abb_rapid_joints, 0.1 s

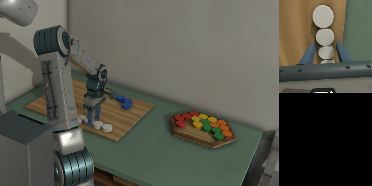R joints -61 28 -45 114 27 49 86, 466 186 37, -1 1 -100, -100 -7 1, 50. Torso joints 393. Base. Camera -707 -567 901, 80 38 -46, 46 -88 8
MoveAbsJ [-60.7,28.4,-45.5,113.8,27.3,49.3,86.1], vmax, fine, tool0;
g_MoveTo 50.1;
Set_torso [393.4];
Set_base [0.0,0.0,0.0];

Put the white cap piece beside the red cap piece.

MoveAbsJ [-60.4,28.8,-45.1,114.1,27.8,48.6,85.7], vmax, fine, tool0;
